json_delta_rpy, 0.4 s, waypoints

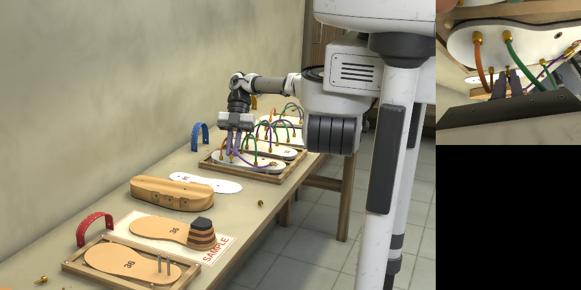R 632 -381 61, -13 58 -81, -98 -19 2, 11. Base. Camera 20 924 659, 42 -83 -37, -89 -45 0

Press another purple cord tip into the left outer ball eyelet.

{"arm": {"position": {"x": 0.0, "y": 0.5, "z": -6.2}, "rotation": {"roll": -0.1, "pitch": 0.1, "yaw": 0.0}, "grip": 0.00}, "base": {"forward": 0.0, "left": 0.1, "turn_left": 0.0}}
